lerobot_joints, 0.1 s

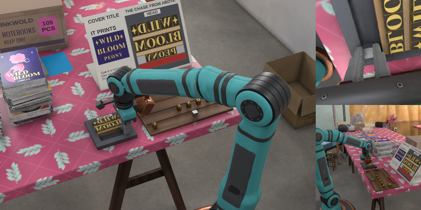R joints -28 -10 126 0 64 117, 463 215 33, 0 0 -100, 100 2 0, 16. Camera -857 647 1378, 69 -29 -66, -40 -92 -1
{"j1.pos": -28.2, "j2.pos": -10.2, "j3.pos": 125.7, "j4.pos": -0.1, "j5.pos": 64.2, "j6.pos": 117.2, "grip.pos": 15}

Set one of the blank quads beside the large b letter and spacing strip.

{"j1.pos": -28.1, "j2.pos": -10.2, "j3.pos": 125.8, "j4.pos": -0.1, "j5.pos": 64.1, "j6.pos": 117.1, "grip.pos": 28}
